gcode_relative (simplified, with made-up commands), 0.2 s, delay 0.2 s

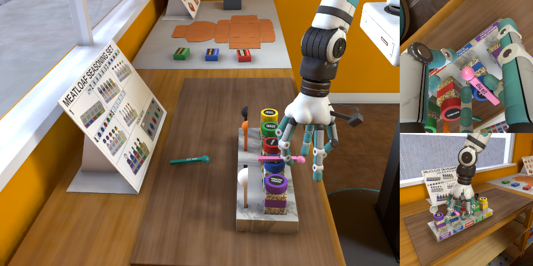R 400 421 131, 11 19 -98, 99 -1 11, 53, tips 0 -34 147, 72 -24 154, 20 28 146, -20 28 146, -48 -16 151. Base. Camera 545 1164 660, 9 -84 -53, -100 -8 -4

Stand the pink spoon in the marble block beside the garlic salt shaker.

G91 G1 X1.4 Y0.0 Z-0.3 A3.5 B-5.4 C-1.6 S52.8
M100 (index) -4.0 0.8 0.2
M100 (little) 1.5 1.1 -0.5
